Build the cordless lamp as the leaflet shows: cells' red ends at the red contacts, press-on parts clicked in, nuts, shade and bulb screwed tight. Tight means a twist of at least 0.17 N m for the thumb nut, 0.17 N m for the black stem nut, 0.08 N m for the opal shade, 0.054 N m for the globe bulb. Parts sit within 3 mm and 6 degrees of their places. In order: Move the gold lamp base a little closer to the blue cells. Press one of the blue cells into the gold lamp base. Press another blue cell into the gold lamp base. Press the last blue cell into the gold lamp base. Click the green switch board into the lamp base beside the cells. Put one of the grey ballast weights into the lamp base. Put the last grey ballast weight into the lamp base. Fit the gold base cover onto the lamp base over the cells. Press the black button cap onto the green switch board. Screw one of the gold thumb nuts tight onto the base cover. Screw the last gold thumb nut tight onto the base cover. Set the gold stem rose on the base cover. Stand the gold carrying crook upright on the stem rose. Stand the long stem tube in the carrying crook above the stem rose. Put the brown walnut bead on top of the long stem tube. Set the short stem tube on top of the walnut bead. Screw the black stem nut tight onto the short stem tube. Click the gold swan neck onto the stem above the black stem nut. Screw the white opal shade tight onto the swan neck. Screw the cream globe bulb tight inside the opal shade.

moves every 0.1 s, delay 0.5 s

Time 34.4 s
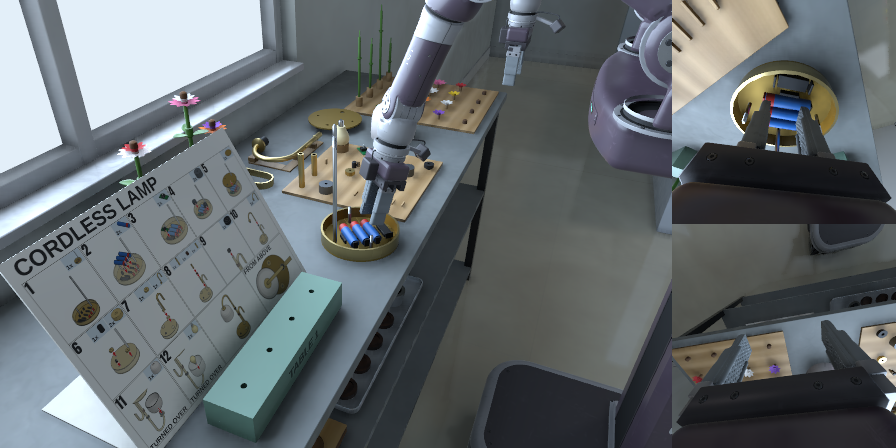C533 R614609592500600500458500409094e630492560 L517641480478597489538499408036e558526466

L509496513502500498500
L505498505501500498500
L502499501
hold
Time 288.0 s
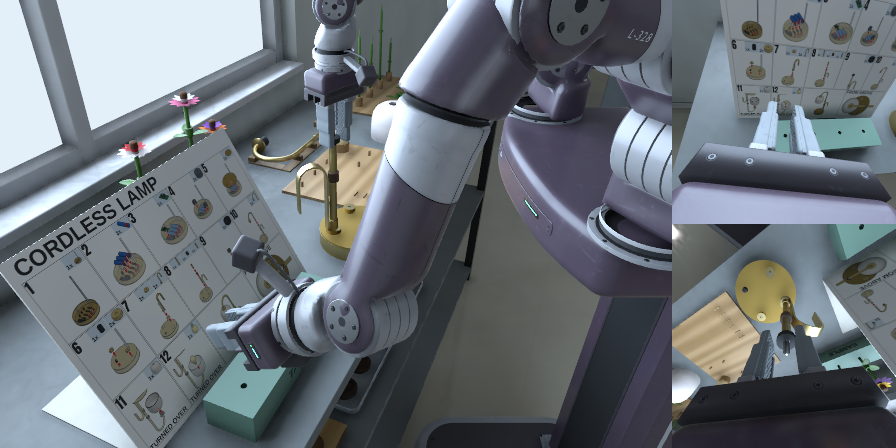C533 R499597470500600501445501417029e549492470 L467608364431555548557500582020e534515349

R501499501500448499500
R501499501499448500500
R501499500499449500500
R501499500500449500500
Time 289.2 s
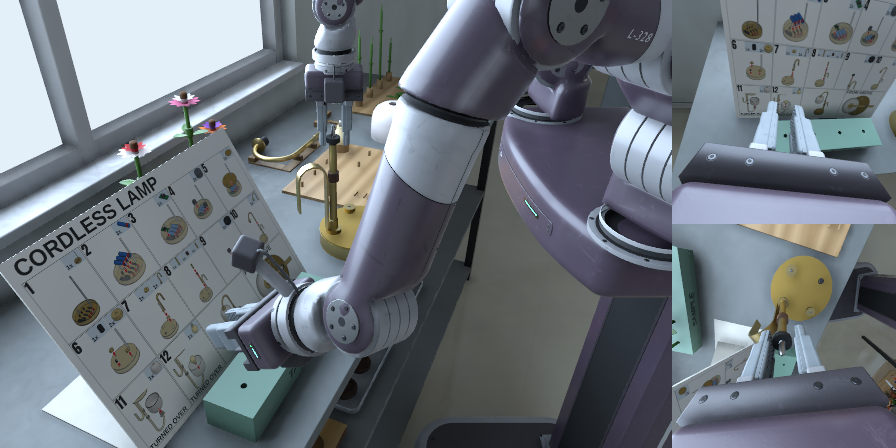C533 R499598470500600501600500510029e549492470 L466608364431555548557500582020e534515349

R502500500500493499500
R503500501500520500500
R503499501500542500500
R503500501500551500500
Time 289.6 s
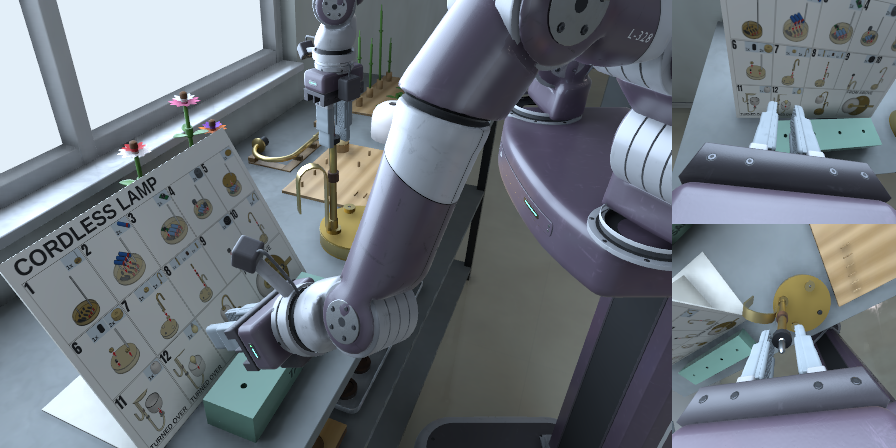C533 R499598470500600501564499577029e549492470 L466608364431555548557500582020e534515349

R503500502500552500500
R503500502500553500500
R503500501500553500500
R503500501500553500500
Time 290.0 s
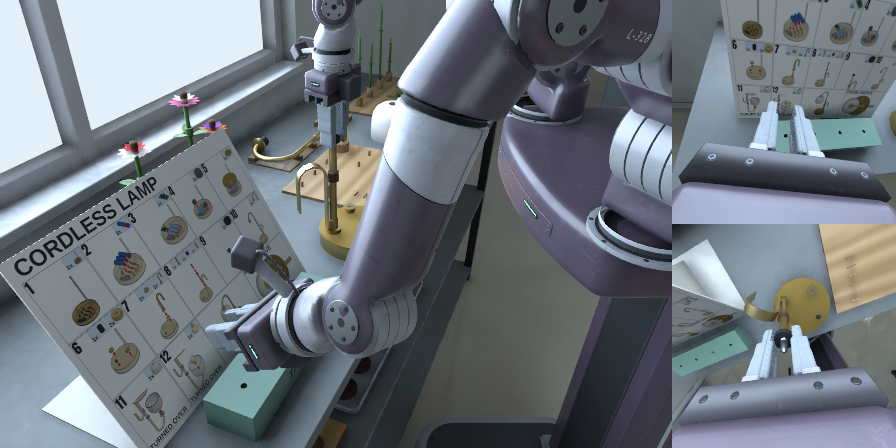C533 R499598469500600501574500567022e549492470 L466609364431555548557500582020e534515349

R503500501500553500500
R503500501500553500500
R504500501501553500500
R504500501501552500500
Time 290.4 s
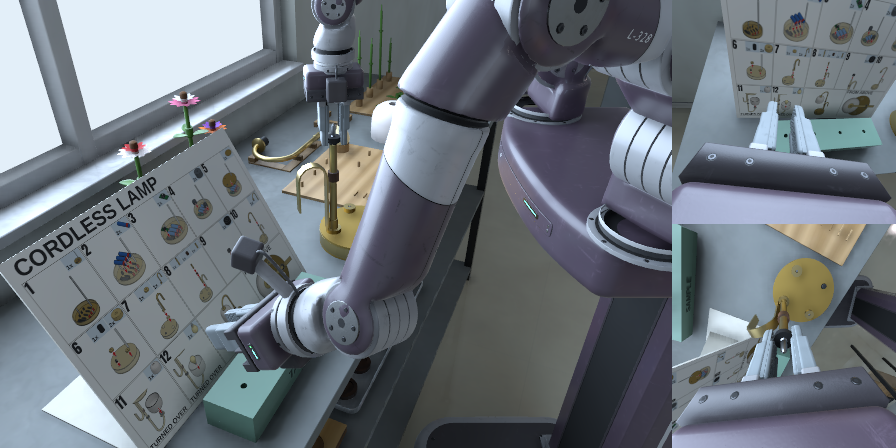C533 R499598470500600500600500505022e549492470 L466609364431555548557500582020e534514349

R504500501500552500500
R503501501500553500500
R503501501500553499500
R504500501500553499500
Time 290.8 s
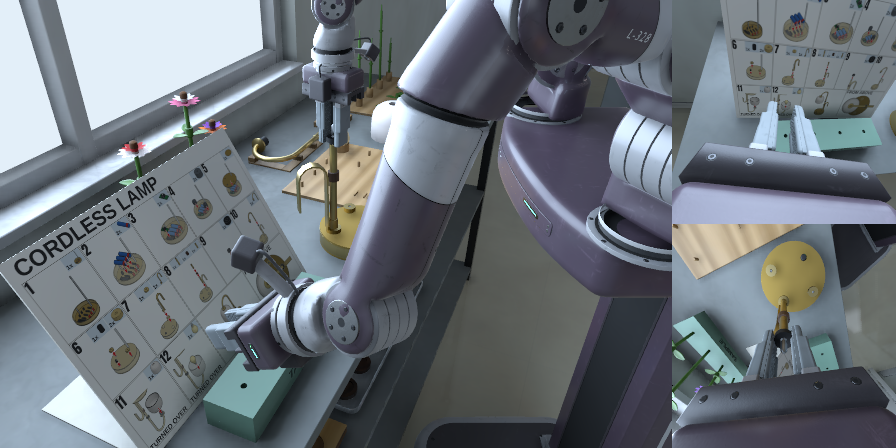C533 R498597470500600500567500426022e549492470 L466609364431555548557500582020e534514349

R504500501500553500500
R504500500500553500500
R504500500500553499500
R504500500500552499500
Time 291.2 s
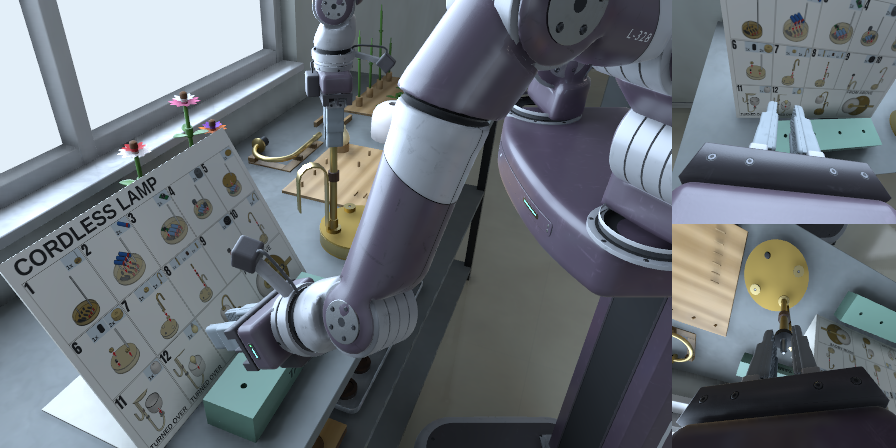C533 R498598470500600500495500400022e549492470 L466609364431555548557500582020e534514349

R504500500500552499500
R504500500500553500500
R504500500500553500500
R503500500500553500500
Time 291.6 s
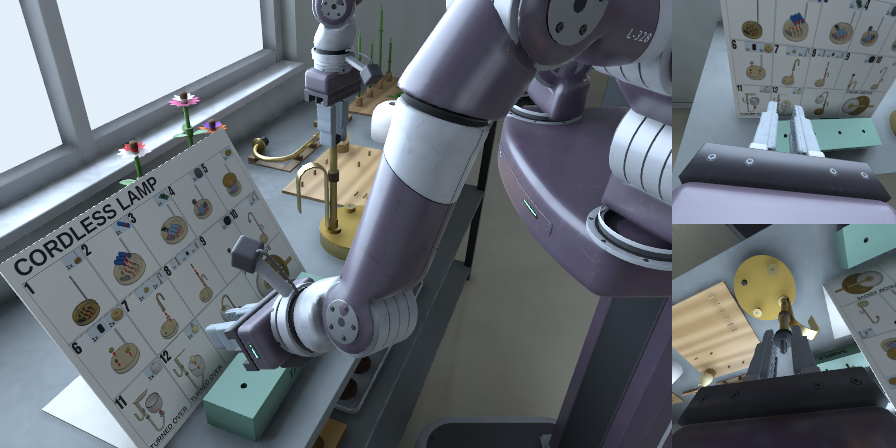C533 R498598470499600500426500433022e549492470 L466608364431555548557500582020e534514349

R503500500500553500500
R503500500501553500500
R503500500501552500500
R503500501501553500500
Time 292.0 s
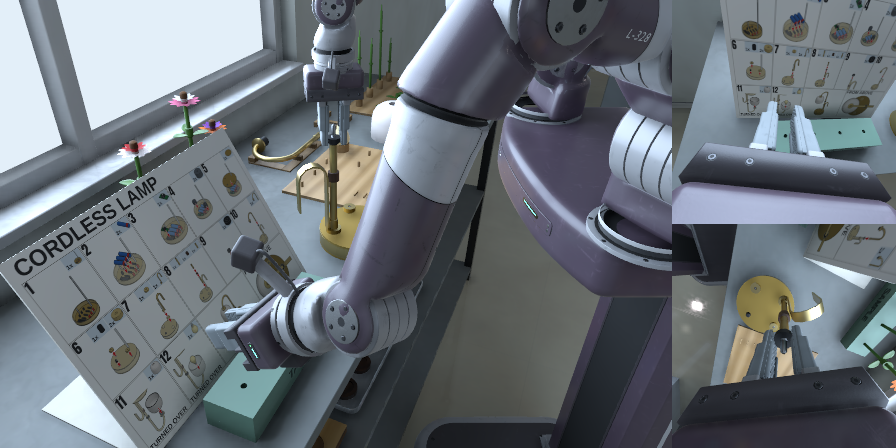C533 R499598470500600500400500505022e549492470 L466608364431555548557500582020e534514349

R503500501500549500500
R503500500500531500500
hold
hold
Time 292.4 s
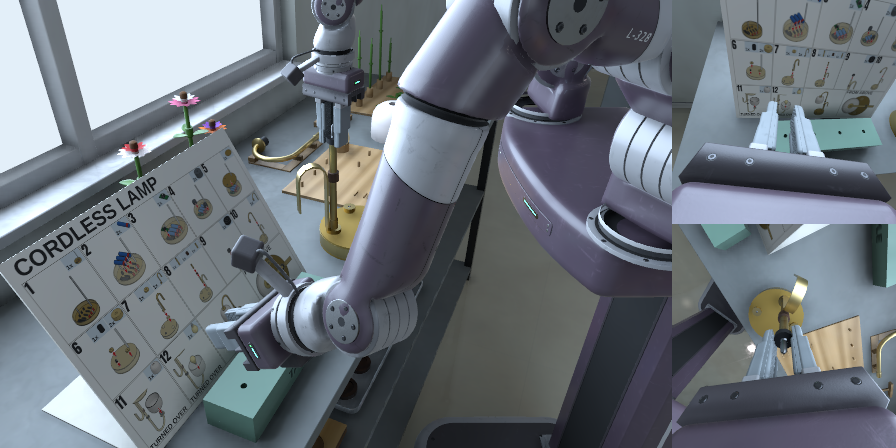C533 R499598470500600500433500574022e549492470 L466608364431555548557500582020e534515349

hold
R503500501500501500510
R503500501500497500508
R502499501500479500500
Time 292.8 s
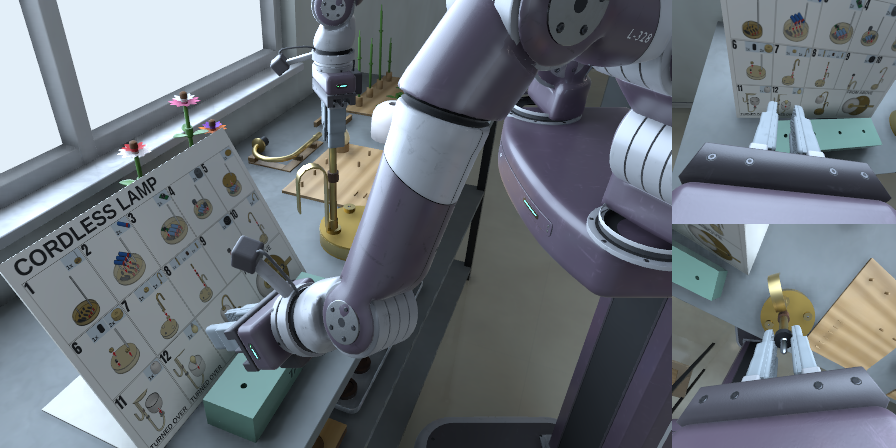C533 R499598470500600500473500596022e549492470 L466608364431555548557500582020e534514349

R501499500500460500500
R500499500500451500500
R501500500500448499500
R501500501500448499500
R501499501499448500500
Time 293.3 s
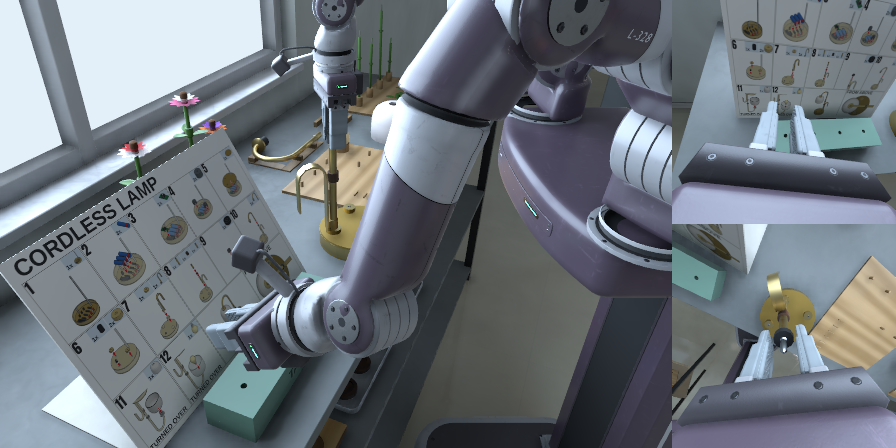C533 R499598470500600500471500596030e549492470 L467608364431555548557500582020e534515349

R501499501499449500500
R501499500500449500500
R501499500500448500500
R501499500500449500500
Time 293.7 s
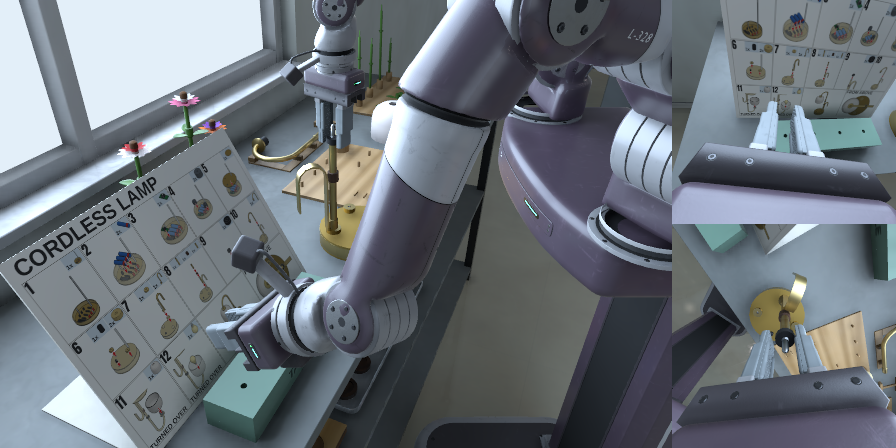C533 R499598470500600501412500547030e549492470 L466608364431555548557500582020e534515349

R501499501500449499500
R501499501500449499500
R501500501500448500500
R501500500499448500500
